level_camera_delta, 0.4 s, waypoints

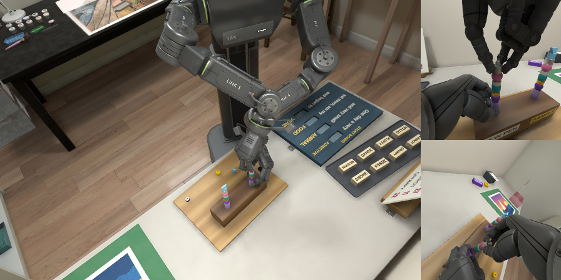R 28 741 492, 0 100 0, -67 0 -74, 5, tips 11 31 103, 20 47 105, 4 49 105, -9 36 47, -18 35 43. L 30 825 494, -47 74 -48, -67 5 74, 10, tips 12 -28 104, 21 -50 105, 5 -50 104, -9 -36 47, -18 -35 43. Base. Camera 906, -10 77 63, 99 13 0

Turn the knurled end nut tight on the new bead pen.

R500500499500540500495t505520491i497489496m500490496r500500500l500500500 L500500499500500500490t505478491i497513494m500510495r500500500l500500500 B500500500
